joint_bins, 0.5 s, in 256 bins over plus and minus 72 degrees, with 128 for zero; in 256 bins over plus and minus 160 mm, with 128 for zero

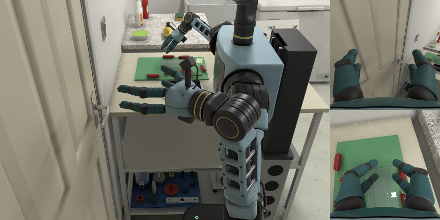R joints -27 49 66 73 76 -77 42, 307 -731 103, 64 -6 -76, -11 -99 -1, 31, tips 19 -23 131, 19 24 131, -19 24 131, -19 -24 131. L joints 6 45 69 133 -66 87 -99, 327 337 473, 78 -62 -7, -63 -78 -5, 112, tips 19 66 131, 19 -66 131, -19 -66 131, -19 66 131. Torso joints 736. Base. Camera 271 927 817, 2 -82 -57, -100 -2 -1

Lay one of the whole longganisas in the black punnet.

134 142 126 96 129 129 113 73 128 124 128 128 134 130 128 133 130 128 123 130 128 128 128 128 128 128 128 255 128 128 128 128 128 128 128 128 128 128 128 128 128 128 128 128
